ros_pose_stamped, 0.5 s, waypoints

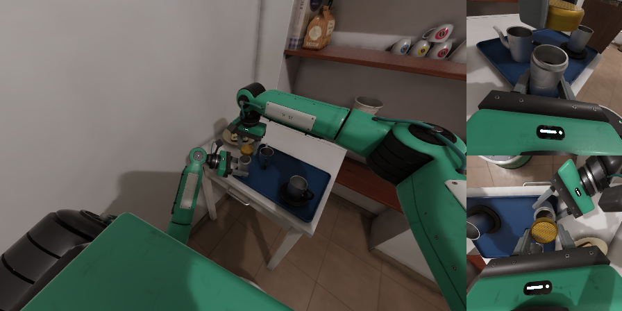R 570 187 148, 0 -1 -100, 7 100 -1, 54. L 561 188 42, 41 -85 -33, -90 -44 0, 54. Base. Camera 129 37 556, 65 31 -69, 43 -90 0
right_pose: {position: {x: 0.5705, y: 0.1865, z: 0.1485}, orientation: {x: 0.036, y: 0.999, z: -0.003, w: 0.001}}
right_gripper: {position: 0.0541}
left_pose: {position: {x: 0.5605, y: 0.1876, z: 0.0418}, orientation: {x: 0.693, y: -0.432, z: 0.489, w: 0.306}}
left_gripper: {position: 0.0540}
base: {forward: 0.0000, left: 0.0000, turn_left: 0.000}

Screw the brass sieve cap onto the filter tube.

right_pose: {position: {x: 0.5609, y: 0.1894, z: 0.1153}, orientation: {x: 0.036, y: 0.999, z: -0.003, w: 0.001}}
right_gripper: {position: 0.0441}
left_pose: {position: {x: 0.5605, y: 0.1879, z: 0.0417}, orientation: {x: 0.693, y: -0.433, z: 0.490, w: 0.305}}
left_gripper: {position: 0.0440}
base: {forward: 0.0000, left: 0.0001, turn_left: 0.000}
